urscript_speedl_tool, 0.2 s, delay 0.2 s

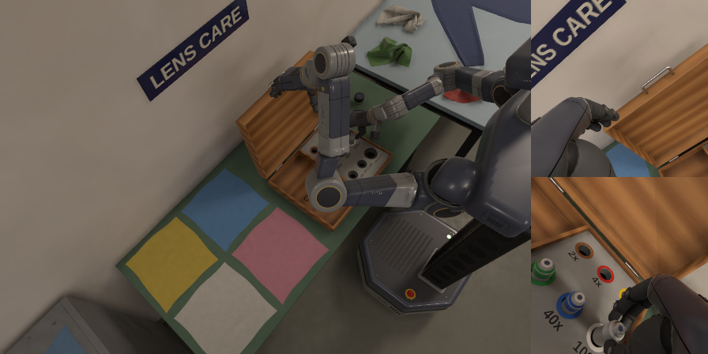R 218 1143 788, -1 100 3, -90 -2 45, 16, tips 15 30 124, 24 63 125, 6 60 125, -10 42 56, -22 41 51. L 11 738 641, 0 100 0, 75 0 -66, 96, tips 15 12 123, 21 -106 124, 4 -106 125, -13 -107 122, -28 -104 102. Base. Camera 1224, -9 87 48, 99 11 0

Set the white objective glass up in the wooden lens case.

speedl(in_tool([0.001, 0.000, 0.002, 0.00, 0.00, 0.00]), a=5) # right
rq_move(250) # right
set_thumb([0.000, 0.000, 0.000]) # right
set_index([0.000, 0.000, 0.000]) # right
set_middle([0.000, 0.000, 0.000]) # right
set_ring([0.000, 0.000, 0.000]) # right
set_little([0.000, 0.000, 0.000]) # right
speedl(in_tool([0.000, 0.000, 0.000, 0.00, 0.00, 0.00]), a=5) # left
rq_move(0) # left
set_thumb([0.000, 0.000, 0.000]) # left
set_index([0.000, 0.000, 0.000]) # left
set_middle([0.000, 0.000, 0.000]) # left
set_ring([0.000, 0.000, 0.000]) # left
set_little([0.000, 0.000, 0.000]) # left
set_base([0.000, 0.000, 0.00])
